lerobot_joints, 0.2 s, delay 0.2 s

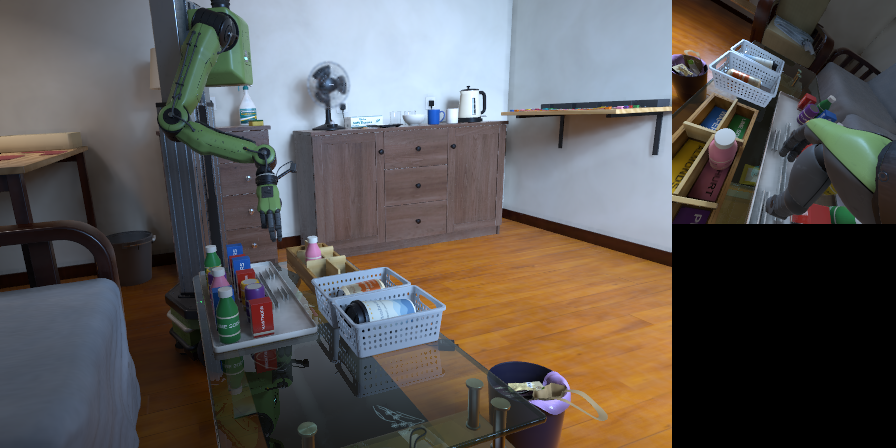R joints -21 29 94 -69 93, 287 -406 572, 1 18 -98, 17 -97 -17, 58, tips 15 10 125, 23 83 125, 6 83 125, -10 40 66. Torso joints 637. Base. Camera 593 -1662 903, -10 97 -24, 99 9 -4
{"j1.pos": -21.3, "j2.pos": 29.3, "j3.pos": 93.7, "j4.pos": -68.5, "j5.pos": 92.8, "grip.pos": 60, "thumb_x.pos": 14.6, "thumb_y.pos": 10.0, "thumb_z.pos": 124.6, "index_x.pos": 23.4, "index_y.pos": 82.7, "index_z.pos": 125.5, "middle_x.pos": 6.1, "middle_y.pos": 83.2, "middle_z.pos": 125.4, "ring_x.pos": -9.8, "ring_y.pos": 40.5, "ring_z.pos": 66.0, "t1.pos": 637.1, "forward.pos": 0.0, "left.pos": 0.0, "turn_left.pos": 0.0}

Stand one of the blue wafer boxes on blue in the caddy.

{"j1.pos": -23.3, "j2.pos": 28.1, "j3.pos": 94.8, "j4.pos": -75.8, "j5.pos": 108.7, "grip.pos": 61, "thumb_x.pos": 14.7, "thumb_y.pos": 9.4, "thumb_z.pos": 124.6, "index_x.pos": 23.4, "index_y.pos": 82.9, "index_z.pos": 125.5, "middle_x.pos": 6.1, "middle_y.pos": 83.9, "middle_z.pos": 125.2, "ring_x.pos": -9.8, "ring_y.pos": 40.7, "ring_z.pos": 65.9, "t1.pos": 637.1, "forward.pos": 0.0, "left.pos": 0.0, "turn_left.pos": 0.0}
